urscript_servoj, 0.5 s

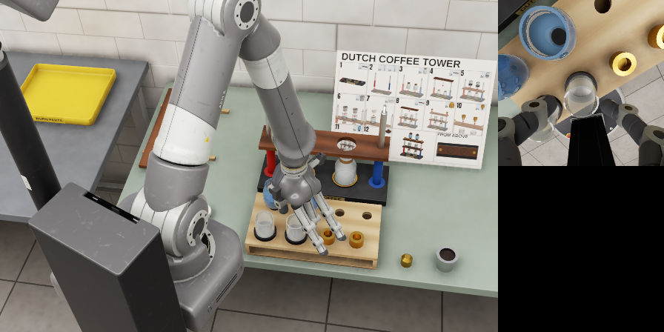R joints -5 34 -14 137 31 15 60, 411 -51 127, 0 0 -100, -26 -97 0, 56, tips 0 -43 176, 30 123 159, 0 36 178, -30 123 159. Torso joints 833. Base. Camera -469 -607 1451, 53 42 -74, 55 -83 -7
servoj([-0.0953, 0.5856, -0.2471, 2.3829, 0.5480, 0.2657, 1.0476])
rq_move(161)
set_thumb([0.000, -0.043, 0.176])
set_index([0.030, 0.123, 0.159])
set_middle([0.000, 0.036, 0.178])
set_ring([-0.030, 0.123, 0.159])
set_torso([0.833])
set_base([0.000, 0.000, 0.0000])

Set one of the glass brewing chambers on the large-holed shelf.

servoj([-0.0314, 0.6380, -0.1794, 2.3716, 0.5975, 0.1995, 1.0258])
rq_move(179)
set_thumb([0.000, -0.033, 0.176])
set_index([0.030, 0.124, 0.157])
set_middle([0.000, 0.035, 0.178])
set_ring([-0.030, 0.124, 0.157])
